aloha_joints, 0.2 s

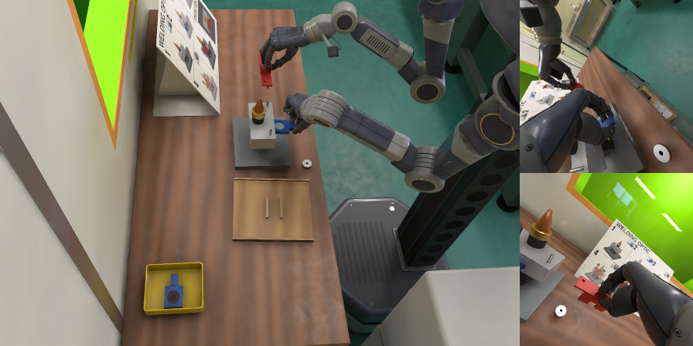R joints 65 -9 -48 121 13 -59 -22, 473 -242 133, 38 0 -93, 93 0 38, 1, tips 15 37 124, 24 53 126, 7 54 125, -10 43 56, -22 42 50. L joints -54 20 33 98 21 -90 -75, 415 -60 86, 27 -3 -96, 7 100 -1, 11, tips 15 -33 124, 24 -59 125, 7 -59 125, -10 -43 56, -22 -42 51. Torso joints 673. Base. Camera 624 762 1093, -8 -55 -83, -100 7 5
[-0.936, 0.355, 0.581, 1.706, 0.367, -1.563, -1.308, 0.11, 0.015, -0.033, 0.124, 0.024, -0.059, 0.125, 0.007, -0.059, 0.125, -0.010, -0.043, 0.056, -0.022, -0.042, 0.051, 1.129, -0.158, -0.831, 2.112, 0.233, -1.026, -0.380, 0.01, 0.015, 0.037, 0.124, 0.024, 0.053, 0.126, 0.007, 0.054, 0.125, -0.010, 0.043, 0.056, -0.022, 0.042, 0.050, 0.673, 0.000, 0.000, 0.000]

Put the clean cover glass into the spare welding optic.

[-0.915, 0.392, 0.583, 1.666, 0.359, -1.569, -1.310, 0.00, 0.015, -0.051, 0.118, 0.022, -0.051, 0.122, 0.006, -0.049, 0.120, -0.011, -0.043, 0.055, -0.021, -0.041, 0.051, 1.129, -0.157, -0.831, 2.111, 0.234, -1.026, -0.379, 0.00, 0.018, 0.055, 0.117, 0.021, 0.044, 0.122, 0.006, 0.047, 0.122, -0.010, 0.043, 0.056, -0.021, 0.042, 0.050, 0.673, 0.000, 0.000, 0.000]
